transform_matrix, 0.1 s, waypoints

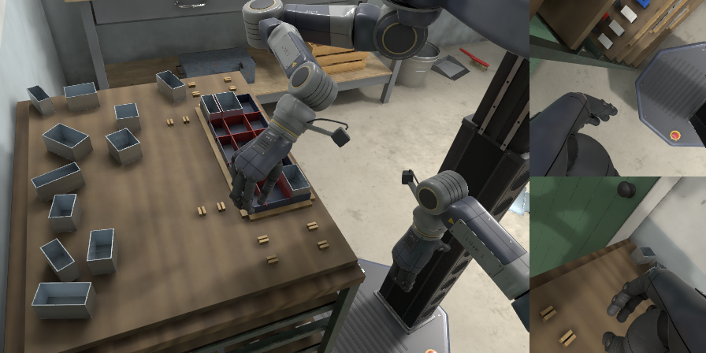R 472 -100 995, 13 6 -99, 97 20 14, 18, tips 15 30 124, 23 63 125, 6 63 125, -10 40 66, -21 39 60. L 141 89 820, -60 23 -76, -75 15 64, 96, tips 15 12 123, 21 -106 124, 4 -106 125, -13 -107 122, -28 -104 102. Base. Camera 748 342 1576, -39 -60 -70, -87 50 6
right matrix: -0.206 0.969 0.133 0.472 0.978 0.200 0.059 -0.100 0.030 0.143 -0.989 0.995; gripper: 0.018; thumb: 0.015 0.030 0.124; index: 0.023 0.063 0.125; middle: 0.006 0.063 0.125; ring: -0.010 0.040 0.066; little: -0.021 0.039 0.060
left matrix: -0.259 -0.754 -0.603 0.141 -0.962 0.149 0.228 0.089 -0.082 0.639 -0.764 0.820; gripper: 0.096; thumb: 0.015 0.012 0.123; index: 0.021 -0.106 0.124; middle: 0.004 -0.106 0.125; ring: -0.013 -0.107 0.122; little: -0.028 -0.104 0.102
base: 0.000 0.000 0.000

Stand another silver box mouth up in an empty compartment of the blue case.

right matrix: -0.206 0.969 0.135 0.471 0.978 0.200 0.059 -0.100 0.030 0.144 -0.989 0.995; thumb: 0.015 0.029 0.124
left matrix: -0.252 -0.755 -0.605 0.140 -0.964 0.144 0.222 0.089 -0.081 0.640 -0.764 0.820
base: 0.001 0.001 0.062
